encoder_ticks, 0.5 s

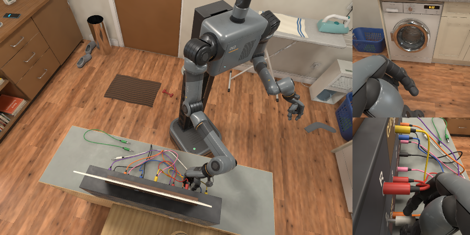R joints 13 10 9 83 -25 -105 153, 487 -484 114, 39 -32 -86, -87 -43 -23, 5, tips 17 32 123, 25 62 125, 6 44 75, -13 40 66. L joints -13 25 -26 125 -19 -80 115, 482 240 167, 48 -30 -83, -35 -93 14, 12, tips 17 -27 123, 25 -66 125, 6 -44 75, -13 -40 67. Torso joints 797. Base. Camera 594 -684 1076, -43 31 -85, 52 85 5
2197,2163,2145,2995,1759,849,3789,5,17,32,123,25,62,125,6,44,75,-13,40,66,1905,2333,1748,3475,1828,1133,3352,12,17,-27,123,25,-66,125,6,-44,75,-13,-40,67,797,0,0,2048

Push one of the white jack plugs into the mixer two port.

2180,2143,2148,3019,1746,846,3817,7,17,31,123,25,63,125,6,44,74,-13,40,66,1904,2333,1748,3475,1829,1134,3352,12,17,-26,123,25,-66,125,6,-44,74,-13,-40,67,797,0,0,2048
